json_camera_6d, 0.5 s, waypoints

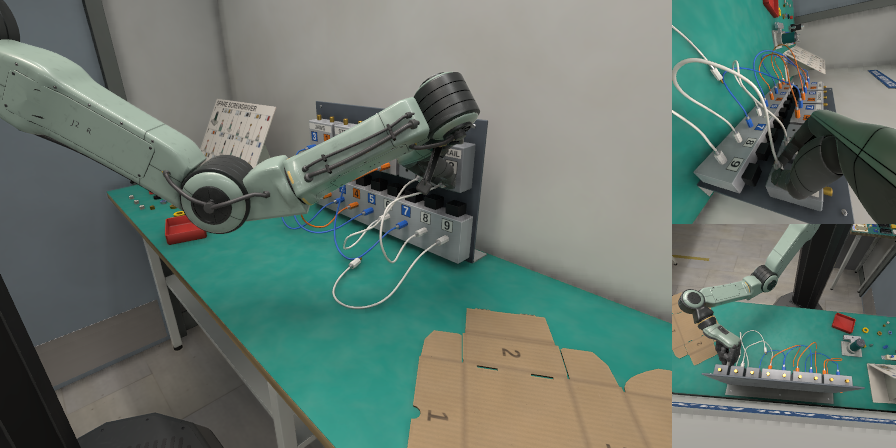R 207 -86 772, 63 40 67, -59 -31 74, 0, tips 21 41 148, 22 68 150, 8 54 76, -14 51 68. Base. Camera 1194, -5 -91 -41
{"arm": {"position": [0.207, -0.086, 0.772], "rotation": [-0.501, 0.865, -0.040, -0.593, -0.309, 0.743], "gripper": 0.000, "thumb": [0.021, 0.041, 0.148], "index": [0.022, 0.068, 0.150], "middle": [0.008, 0.054, 0.076], "ring": [-0.014, 0.051, 0.068]}, "base": [0.000, 0.000, 0.000]}

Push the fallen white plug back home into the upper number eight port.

{"arm": {"position": [0.204, -0.085, 0.768], "rotation": [-0.497, 0.867, -0.037, -0.591, -0.308, 0.745], "gripper": 0.000, "thumb": [0.022, 0.059, 0.142], "index": [0.025, 0.051, 0.143], "middle": [0.008, 0.053, 0.076], "ring": [-0.014, 0.051, 0.068]}, "base": [0.000, 0.000, 0.001]}
